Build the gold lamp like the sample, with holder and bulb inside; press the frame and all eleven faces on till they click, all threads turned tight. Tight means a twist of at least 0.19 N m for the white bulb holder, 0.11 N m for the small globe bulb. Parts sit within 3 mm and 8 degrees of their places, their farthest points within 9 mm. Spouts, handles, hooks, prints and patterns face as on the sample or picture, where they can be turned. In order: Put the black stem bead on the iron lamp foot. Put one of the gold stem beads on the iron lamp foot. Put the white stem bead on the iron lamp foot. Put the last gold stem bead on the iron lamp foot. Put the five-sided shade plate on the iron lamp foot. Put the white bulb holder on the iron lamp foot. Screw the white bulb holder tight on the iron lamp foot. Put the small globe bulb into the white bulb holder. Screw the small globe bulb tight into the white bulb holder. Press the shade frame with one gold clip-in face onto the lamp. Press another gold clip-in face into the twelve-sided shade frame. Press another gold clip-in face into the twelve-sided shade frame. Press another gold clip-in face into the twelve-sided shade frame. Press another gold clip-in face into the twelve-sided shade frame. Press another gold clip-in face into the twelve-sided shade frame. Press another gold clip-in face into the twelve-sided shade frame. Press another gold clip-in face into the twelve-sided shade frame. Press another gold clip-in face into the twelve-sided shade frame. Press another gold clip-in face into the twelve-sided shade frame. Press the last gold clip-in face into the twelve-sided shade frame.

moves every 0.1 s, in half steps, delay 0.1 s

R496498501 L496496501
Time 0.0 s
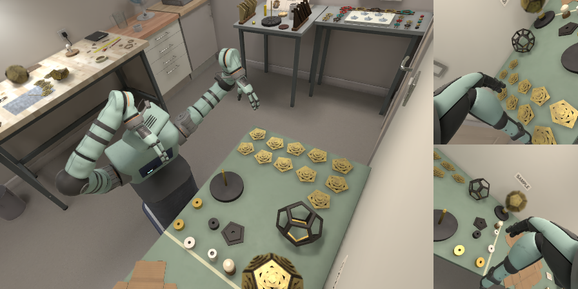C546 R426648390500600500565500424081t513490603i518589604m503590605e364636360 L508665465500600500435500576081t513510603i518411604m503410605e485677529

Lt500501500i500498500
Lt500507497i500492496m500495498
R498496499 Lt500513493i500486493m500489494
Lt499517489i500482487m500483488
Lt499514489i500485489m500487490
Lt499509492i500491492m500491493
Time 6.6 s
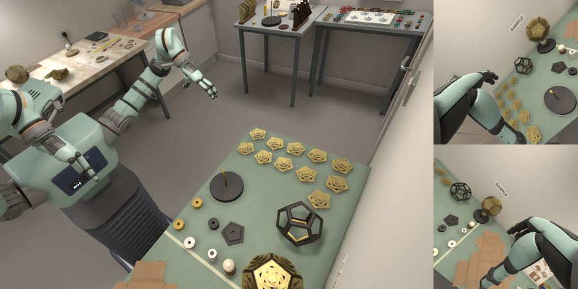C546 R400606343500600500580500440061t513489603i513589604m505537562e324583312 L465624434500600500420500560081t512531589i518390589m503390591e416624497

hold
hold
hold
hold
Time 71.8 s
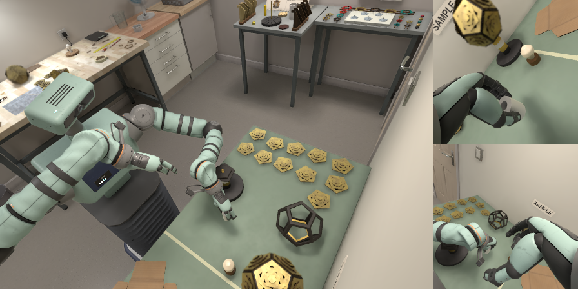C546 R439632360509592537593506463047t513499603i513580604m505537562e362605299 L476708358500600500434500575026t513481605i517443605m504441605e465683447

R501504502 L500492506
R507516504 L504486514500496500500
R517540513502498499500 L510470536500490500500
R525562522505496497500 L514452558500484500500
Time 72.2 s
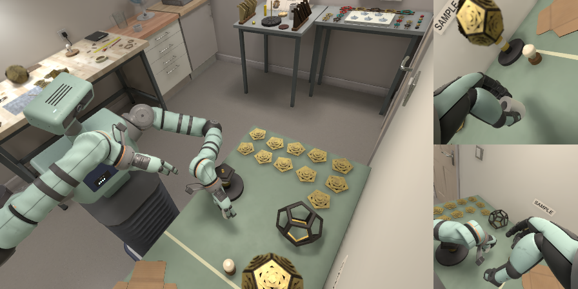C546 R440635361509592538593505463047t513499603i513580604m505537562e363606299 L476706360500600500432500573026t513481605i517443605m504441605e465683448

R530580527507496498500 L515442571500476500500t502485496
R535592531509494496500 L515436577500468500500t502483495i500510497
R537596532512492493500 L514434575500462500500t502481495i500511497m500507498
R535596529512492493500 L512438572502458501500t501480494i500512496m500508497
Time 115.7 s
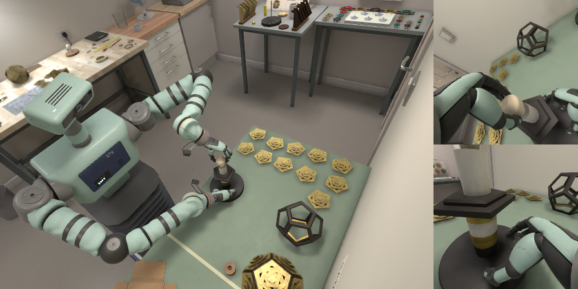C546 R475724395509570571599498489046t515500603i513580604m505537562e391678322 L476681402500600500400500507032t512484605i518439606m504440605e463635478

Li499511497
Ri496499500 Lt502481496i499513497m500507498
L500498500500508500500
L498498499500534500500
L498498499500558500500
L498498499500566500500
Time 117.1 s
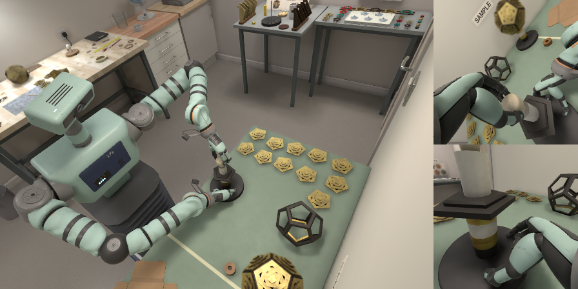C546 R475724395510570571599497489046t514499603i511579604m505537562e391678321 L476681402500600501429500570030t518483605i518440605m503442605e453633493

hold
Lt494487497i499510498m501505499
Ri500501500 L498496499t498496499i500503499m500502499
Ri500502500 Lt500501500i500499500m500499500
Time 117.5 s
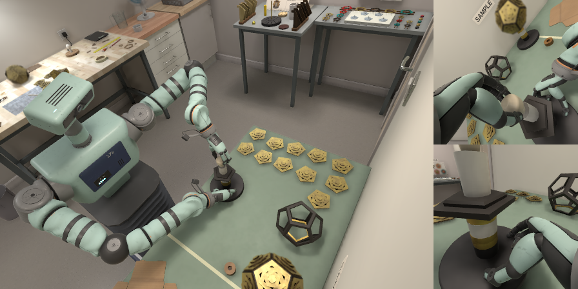C546 R475724395510570571599498489046t514499603i511579603m505537562e391678321 L476681402500600501429500570030t516483605i518439605m503441605e453633493

Ri501502500 Lt500501500m500499500
Lt500502500i500498500m500498500
Ri501502500 Lt499502500i500498500m500498500
R497498497t496499501i501503502 L496494499t499505500i500495500m500493500
R495494494t497498502 L496488499t497506500i500494500m500492500
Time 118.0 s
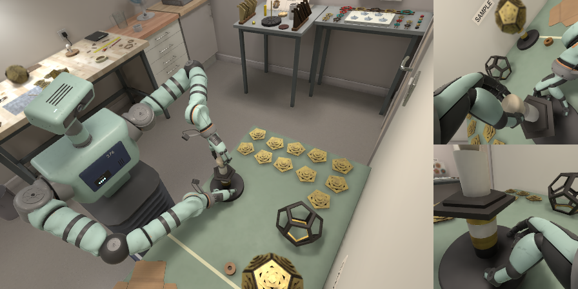C546 R475724395509570571599498489047t514499603i512581603m505537562e391678321 L476681402500600501429500570036t517486605i518437605m503439605e453633493

R495482488t497499502 L498480499t497504500
R495452474t497499501 L500460500500498500500m501497500
R492422462t500498500 L507444504500494500500t498500500
R491396466 L533462514501486498500
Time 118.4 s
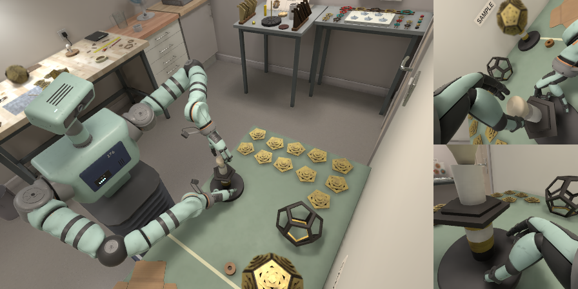C546 R475719391510570571599498488050t511498605i512584605m505537562e390674318 L476677402500600501429499570047t514491605i518431605m503431605e453632493

R493378473t502500499i501497499 L558494521500478500500
R495372480t501504500i500495501 L569520526500468500500
R497374482t501518502i501481502m500500498 L571536527501460498500
R495378482t500501498i500499498m500500501 L564542523501454498500
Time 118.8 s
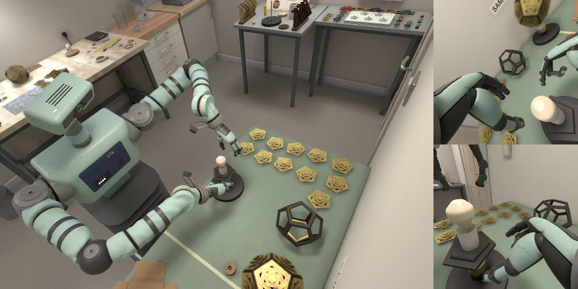C546 R474694385510570570599498488048t512498604i513581605m505537562e390657309 L488674406499600501418499557047t513491605i518431605m504431605e453632493

R493386481t500510501i500490500m500500499 L558544521501452498500
R494412486t501518498i501483498m500500497 L556546521499452498500
R495446490t500494498i500507498m500500501 L556550521499454498500
R497474495t499488498m500500502 L560556522501460498500
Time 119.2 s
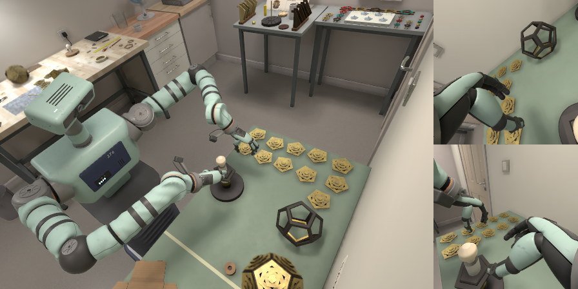C546 R474671381510570570599498489029t513510605i513567606m505537561e388642306 L502684412499600500403499525047t513491605i518431605m504431605e457637489

R498490499t499484498 L558556521501468498500
L545544517501478498500
L526528512501488498500
L509512505
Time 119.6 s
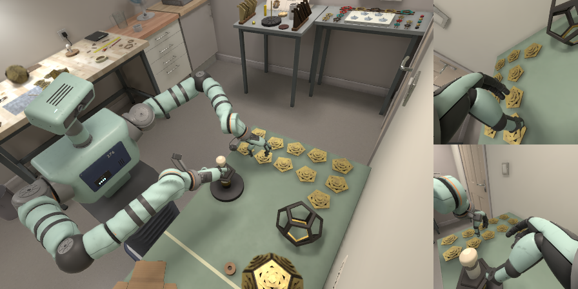C546 R474668380509570571599498489046t512500603i513580603m505537563e388641306 L515696416499600500400499501047t513491605i518431605m504431605e461644485

L499502502501498498500
Rt501500500
hold
hold
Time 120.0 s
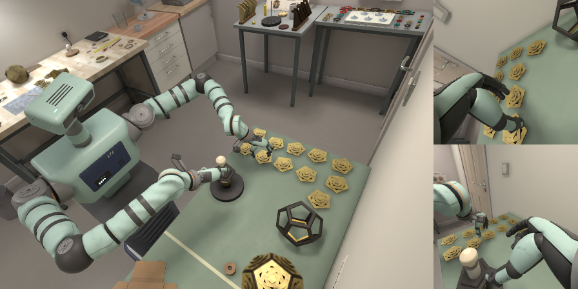C546 R474668380509570571599498489047t513499603i513580603m505537563e388641306 L517698417500600500400500498047t513491605i518431605m504431605e461645485

hold
L496494499
L494494498
hold
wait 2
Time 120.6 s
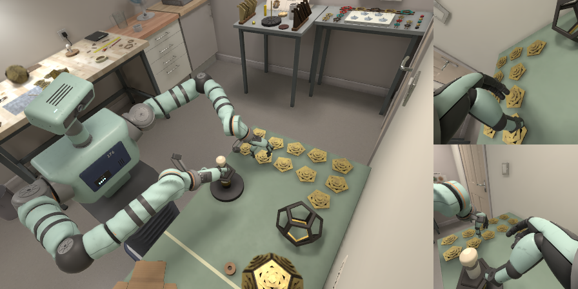C546 R474668380509570571599498489047t513499603i513580603m505537563e388641306 L516698417500600500400500498047t513491605i518431605m504431605e461645485

Li499499500
Lt499505501i498494501m500509496
Lt500512500i497487500m500525483
Lt500517499i496483499m501530467
Lt500515498i496486498m502521464
Lm501509477
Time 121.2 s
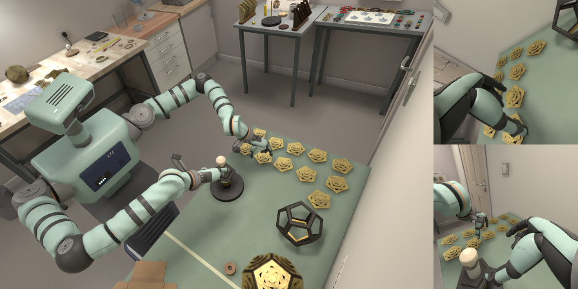C546 R474668380509570571599498489047t513499603i513580603m505537563e388641306 L516698417500600500400500498054t513504605i514416605m504459581e461645485

Li499498499
Lm500500495
hold
B500502498
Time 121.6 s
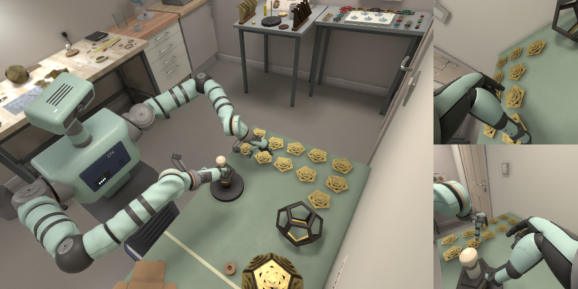C546 R474668380509570571599498489047t513499603i513580603m505537563e388641306 L516698417500600500400500498059t513510603i513414605m505463564e461645485

B498508494
B496516487
B494524480
B492533473
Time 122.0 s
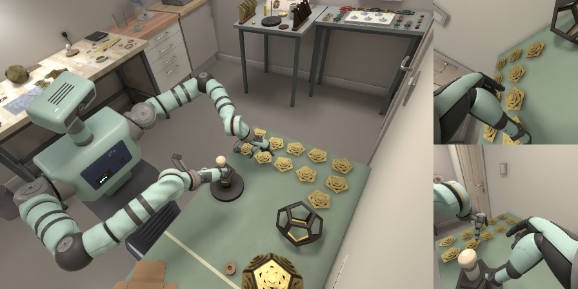C546 R474668380512570571599498486047t513499603i513580603m505537563e387641309 L518698416500600501400500501059t513510603i513415605m505463562e464645486

B490540467
B489546462
B488552458
B487558454
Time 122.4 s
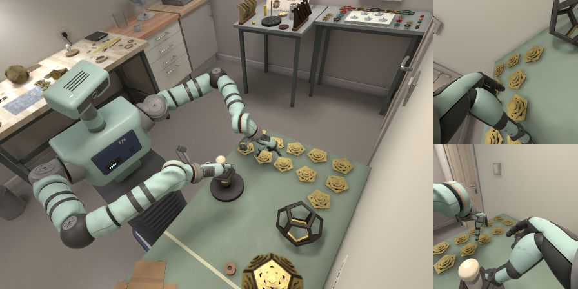C546 R479668385519570569597498475047t513499603i513580603m505537563e384641321 L526698415500600500401500512059t513510603i513415605m505463562e478645490

B487562450
B486564447
B486566446
B486567446
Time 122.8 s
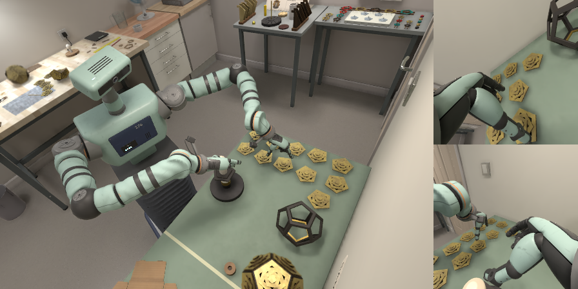C546 R486668390529570565592498460047t513499603i513580603m505537563e382641341 L537698413500600500404500527059t513510603i513415605m505463562e501645493

B486566446
B486565447
B486562449
B487558453
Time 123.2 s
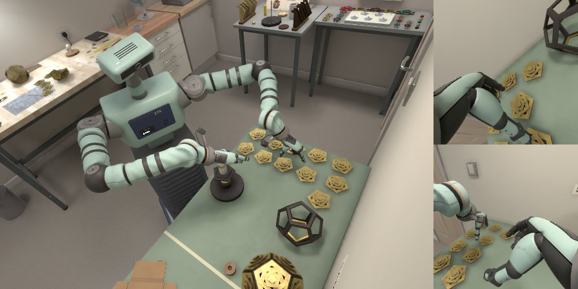C546 R494668394540570559584498446047t513499603i513580603m505537563e384641363 L549698408500600500410500543059t513510603i513415605m505463562e527645493

B488554457
B489548461
B490541466
B492534472
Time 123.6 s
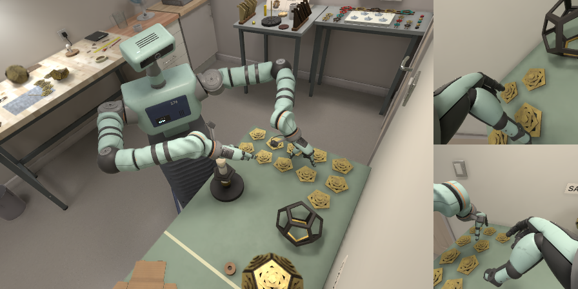C546 R501668397547570553576498435047t513499603i513580603m505537563e387641381 L557698403500600500416500554059t513510603i513415605m505463562e547645490

B494527478
B496518485
B498510492
L494494500
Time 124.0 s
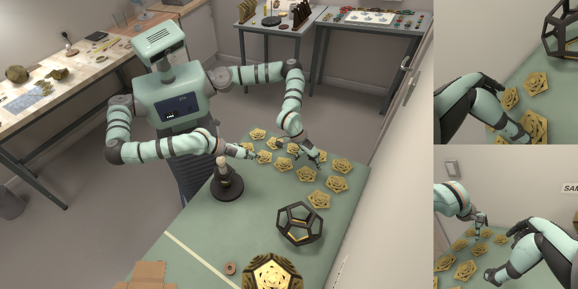C546 R505668397550570550572498431047t513499603i513580603m505537563e390641390 L560698400500600500419500559059t513510603i513415605m505463562e557645487

hold
hold
hold
hold
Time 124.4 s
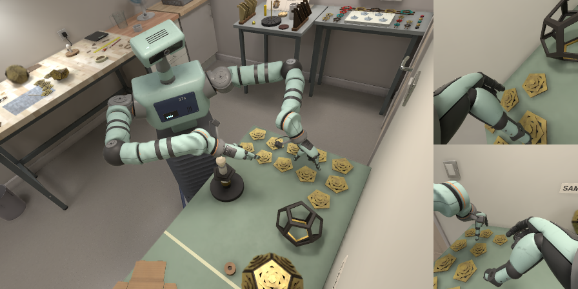C546 R504668397551570550572498431047t513499603i513580603m505537563e390641390 L560698400500600500420500559059t513510603i513415605m505463562e558645487

hold
hold
hold
L496496499t500498500i500502500
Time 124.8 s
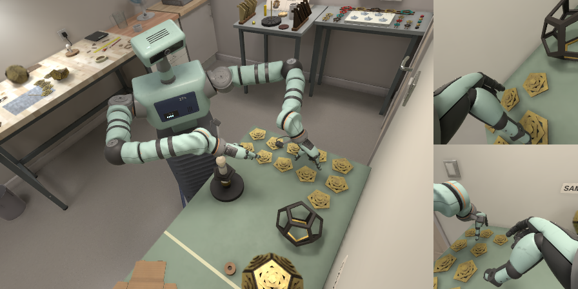C546 R504668397550570550572498431047t513499603i513580603m505537563e391641390 L560698400500600500420500559059t513510603i513415605m505463562e558645487

L499498498t500493501i500507497
L502502492t500490499i500511491
L504506487t500488493i500509489
L506508479t500487487i500509488
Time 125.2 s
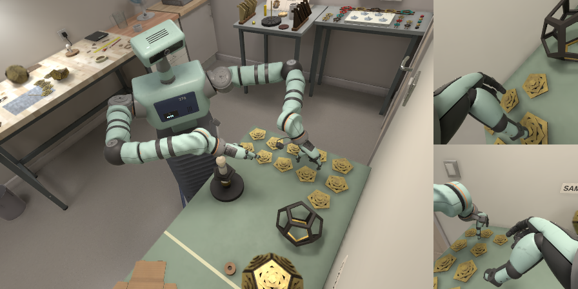C546 R504668397550570550572498431047t513499603i513580603m505537563e391641390 L561699398500600500420500559045t513502604i513426601m505463562e558645486

L508512473t500490488i501509493
L509514469t500489492i501510496
L510514467t501490497i501509499
L510516465498498499500t501491499i500505500
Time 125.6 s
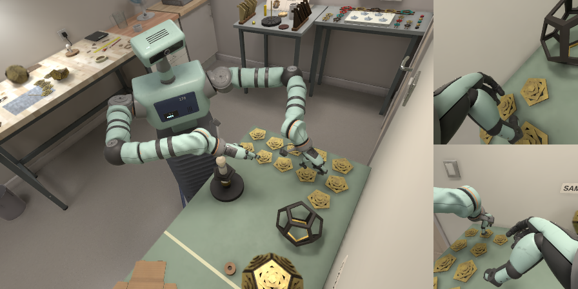C546 R504668397550570550572498431047t513499603i513580603m505537563e391641390 L563702392500600501420500559025t513488591i514437591m505463562e557649481

L510518465t501497500i501504500
L512518466i500502500
L511518468
L509520469t500498500i500501500
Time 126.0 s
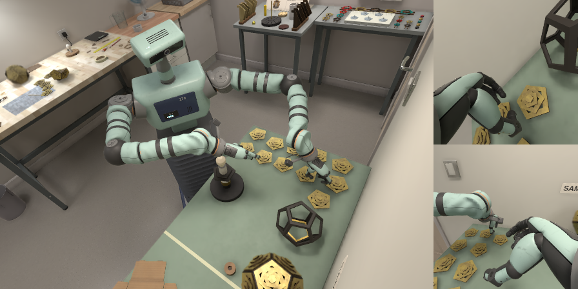C546 R504668397550570550572498431047t513499603i513580603m505537563e391641390 L566707384500600500419500559017t514482591i514442591m505463562e555654473

L508522471500498500500t499500500i500501500
L507524477t500496499i501505499m500500499
L505522483t500499500i500501500m500501500
L502516492499500498500t501495499i501504499m500500499
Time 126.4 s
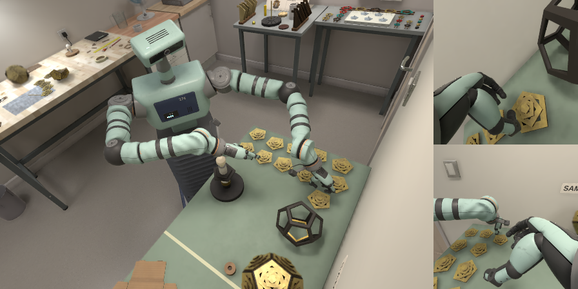C546 R504668397550570550572498431047t513499603i513580603m505537563e391641390 L569713378499600501419499558014t514481591i515444591m505463562e552659467

L498508499t500499500i499498500m500500501
L498500501
hold
L498496501
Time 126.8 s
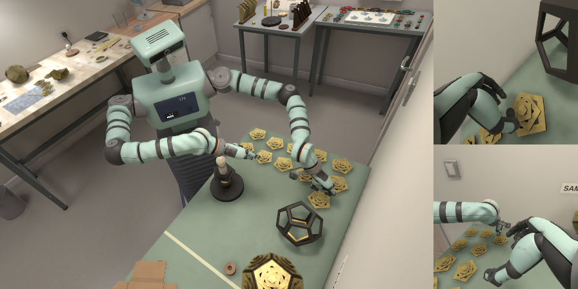C546 R504668397550570550572498431047t513499603i513580603m505537563e391641390 L569716377500600500419500558013t514479590i514443591m505463563e551661465

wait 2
L498504501
L498514501
L499526502
L499536502
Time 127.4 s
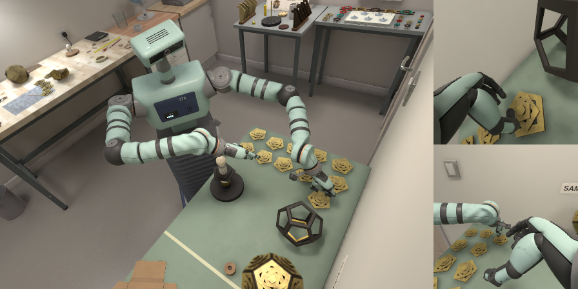C546 R504668397550570550572498431047t513499603i513580603m505537563e391641390 L569718377500600500418500558013t514479590i514443591m505463563e551662465

L498534501
L497526503
L495516503
L498508501
